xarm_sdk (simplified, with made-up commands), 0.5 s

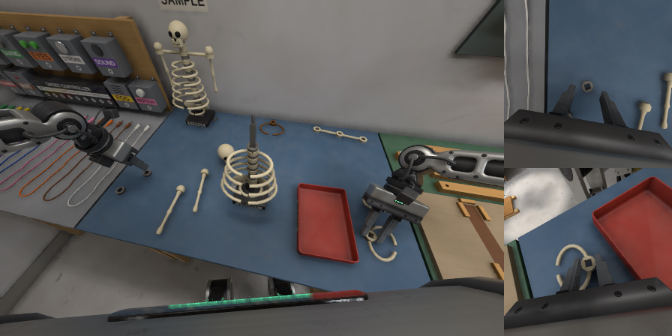R 221 -326 19, -54 35 -76, 55 83 0, 26. L 463 333 62, 24 -11 -97, -39 -92 0, 46. Base. Head -4 53. Camera 114 -5 472, 60 -4 -80, -6 -100 0
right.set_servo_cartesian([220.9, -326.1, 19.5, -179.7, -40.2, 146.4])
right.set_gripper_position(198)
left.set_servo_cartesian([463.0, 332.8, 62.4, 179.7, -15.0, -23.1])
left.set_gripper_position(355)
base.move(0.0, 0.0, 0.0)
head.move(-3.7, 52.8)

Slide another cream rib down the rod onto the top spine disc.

right.set_servo_cartesian([240.6, -287.9, 91.3, -179.7, -40.0, 136.2])
right.set_gripper_position(0)
left.set_servo_cartesian([463.0, 332.7, 62.3, 179.7, -15.0, -23.1])
base.move(0.0, 0.1, 0.0)
head.move(-3.7, 52.7)
